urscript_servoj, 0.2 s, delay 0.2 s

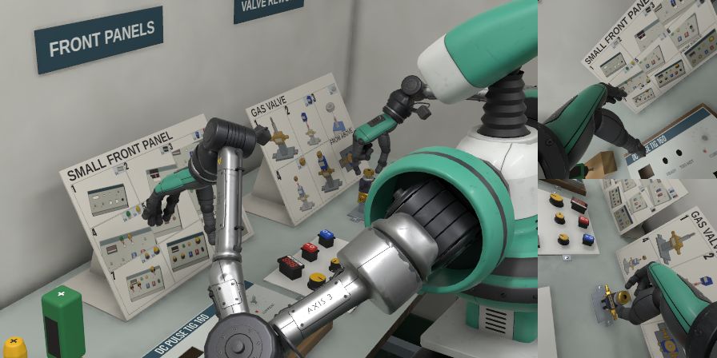R joints 112 84 -112 96 -62 57 130, 480 -382 119, -2 0 -100, 62 78 -1, 22, tips 15 21 124, 15 73 125, 6 43 74, -10 40 66, -21 39 60. L joints 39 51 -12 129 48 -101 37, 469 249 210, 0 0 -100, -100 0 0, 96, tips 15 12 123, 21 -106 124, 4 -106 125, -13 -107 122, -28 -104 102. Torso joints 238. Base. Camera -283 1006 779, 56 -72 -41, -78 -62 4
servoj([1.9599, 1.4696, -1.9581, 1.6776, -1.0757, 0.9874, 2.2723]) # right
rq_move(196) # right
set_thumb([0.015, 0.021, 0.124]) # right
set_index([0.015, 0.073, 0.125]) # right
set_middle([0.006, 0.043, 0.074]) # right
set_ring([-0.010, 0.040, 0.066]) # right
set_little([-0.021, 0.039, 0.060]) # right
servoj([0.6748, 0.8827, -0.2174, 2.2469, 0.8353, -1.7597, 0.6444]) # left
rq_move(0) # left
set_thumb([0.015, 0.012, 0.123]) # left
set_index([0.021, -0.106, 0.124]) # left
set_middle([0.004, -0.106, 0.125]) # left
set_ring([-0.013, -0.107, 0.122]) # left
set_little([-0.028, -0.104, 0.102]) # left
set_torso([0.238])
set_base([0.000, 0.000, 0.0000])

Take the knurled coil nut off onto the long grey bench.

servoj([1.9579, 1.4680, -1.9579, 1.6744, -1.0699, 0.9903, 2.2581]) # right
rq_move(221) # right
set_thumb([0.015, 0.027, 0.124]) # right
set_index([0.015, 0.066, 0.125]) # right
set_middle([0.007, 0.043, 0.074]) # right
set_little([-0.021, 0.039, 0.059]) # right
servoj([0.6755, 0.8825, -0.2183, 2.2459, 0.8347, -1.7594, 0.6440]) # left
set_base([0.000, 0.000, 0.0002])
